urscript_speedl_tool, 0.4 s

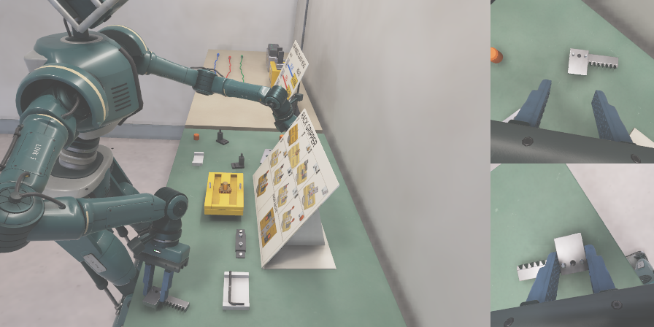R -170 677 531, -15 91 -38, -94 -1 34, 32. L 216 614 1189, 44 85 28, 48 4 -88, 52. Base. Camera 705, 2 53 85, 100 -5 0

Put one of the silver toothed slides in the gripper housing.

speedl(in_tool([0.000, 0.000, 0.000, 0.00, 0.00, 0.00]), a=5) # right
rq_move(255) # right
speedl(in_tool([0.053, 0.019, 0.091, 0.14, 0.09, -0.26]), a=5) # left
rq_move(135) # left
set_base([0.000, 0.000, 0.000])
